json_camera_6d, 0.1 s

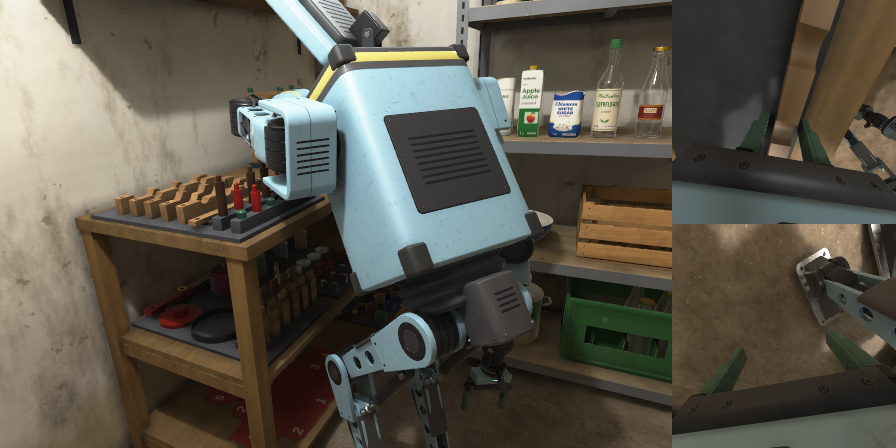R 439 542 1294, -10 95 30, -97 -3 -22, 110. L -29 -182 1445, 4 95 32, 89 11 -45, 41. Base. Camera 1172, -4 -95 -32
{"right": {"position": [0.439, 0.542, 1.294], "rotation": [0.203, 0.316, -0.927, -0.974, -0.033, -0.225], "gripper": 0.110}, "left": {"position": [-0.029, -0.182, 1.445], "rotation": [0.463, -0.302, 0.834, 0.886, 0.112, -0.451], "gripper": 0.041}, "base": [0.000, 0.000, 0.000]}

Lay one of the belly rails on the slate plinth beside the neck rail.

{"right": {"position": [0.439, 0.542, 1.294], "rotation": [0.203, 0.316, -0.927, -0.974, -0.033, -0.225], "gripper": 0.110}, "left": {"position": [-0.031, -0.209, 1.436], "rotation": [0.462, -0.302, 0.834, 0.886, 0.114, -0.450], "gripper": 0.041}, "base": [0.000, 0.000, 0.000]}
